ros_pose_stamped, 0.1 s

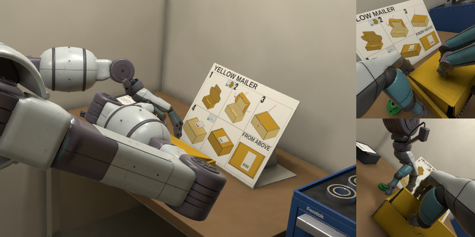R 738 152 120, 47 -3 -88, 86 21 46, 50, tips 22 23 153, 29 94 154, 6 91 154. L 830 219 71, -14 -28 -95, -89 46 -1, 100, tips 21 2 153, 29 -118 155, 5 -118 154. Base. Camera -324 -1127 873, 63 68 -38, 75 -65 7
right_pose: {position: {x: 0.7383, y: 0.1518, z: 0.1197}, orientation: {x: 0.614, y: 0.750, z: 0.143, w: 0.199}}
right_gripper: {position: 0.0497}
right_thumb: {thumb_x: 0.0217, thumb_y: 0.0227, thumb_z: 0.1528}
right_index: {index_x: 0.0295, index_y: 0.0943, index_z: 0.1545}
right_middle: {middle_x: 0.0057, middle_y: 0.0915, middle_z: 0.1536}
left_pose: {position: {x: 0.8297, y: 0.2187, z: 0.0711}, orientation: {x: 0.513, y: -0.844, z: 0.086, w: 0.133}}
left_gripper: {position: 0.0999}
left_thumb: {thumb_x: 0.0212, thumb_y: 0.0020, thumb_z: 0.1534}
left_index: {index_x: 0.0295, index_y: -0.1183, index_z: 0.1547}
left_middle: {middle_x: 0.0055, middle_y: -0.1185, middle_z: 0.1545}
base: {forward: 0.0000, left: 0.0000, turn_left: 0.000}

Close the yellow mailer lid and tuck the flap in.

right_pose: {position: {x: 0.7371, y: 0.1509, z: 0.1202}, orientation: {x: 0.626, y: 0.749, z: 0.130, w: 0.173}}
right_gripper: {position: 0.0336}
right_thumb: {thumb_x: 0.0217, thumb_y: 0.0258, thumb_z: 0.1528}
right_index: {index_x: 0.0295, index_y: 0.0899, index_z: 0.1541}
right_middle: {middle_x: 0.0057, middle_y: 0.0918, middle_z: 0.1540}
left_pose: {position: {x: 0.8296, y: 0.2188, z: 0.0706}, orientation: {x: 0.512, y: -0.844, z: 0.085, w: 0.134}}
left_gripper: {position: 0.0993}
left_thumb: {thumb_x: 0.0213, thumb_y: 0.0019, thumb_z: 0.1534}
left_index: {index_x: 0.0296, index_y: -0.1159, index_z: 0.1551}
left_middle: {middle_x: 0.0055, middle_y: -0.1186, middle_z: 0.1545}
base: {forward: 0.0001, left: 0.0001, turn_left: 0.000}
